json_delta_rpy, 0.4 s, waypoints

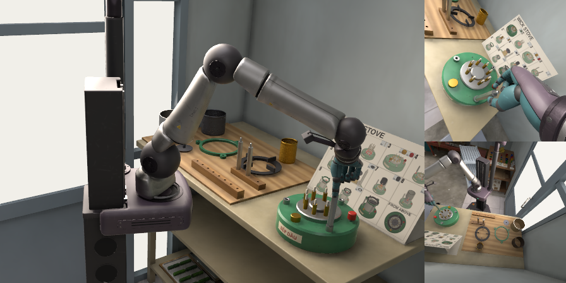R 532 -178 201, 0 -1 -100, 57 82 -1, 14, tips 15 26 125, 15 67 125, 7 43 74, -10 40 66, -22 39 60. Base. Camera -98 -1204 776, 23 90 -37, 97 -22 6

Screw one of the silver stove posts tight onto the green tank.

{"arm": {"position": {"x": -1.6, "y": -1.3, "z": -1.6}, "rotation": {"roll": 0.5, "pitch": 0.1, "yaw": 41.3}, "grip": 0.14, "thumb": {"thumb_x": -0.6, "thumb_y": 0.4, "thumb_z": -0.1}, "index": {"index_x": -0.2, "index_y": -0.3, "index_z": 0.0}, "middle": {"middle_x": -0.4, "middle_y": 0.2, "middle_z": -0.2}, "ring": {"ring_x": 0.0, "ring_y": 0.0, "ring_z": 0.1}, "little": {"little_x": 0.8, "little_y": -0.2, "little_z": -0.5}}, "base": {"forward": -0.1, "left": 0.1, "turn_left": 0.0}}
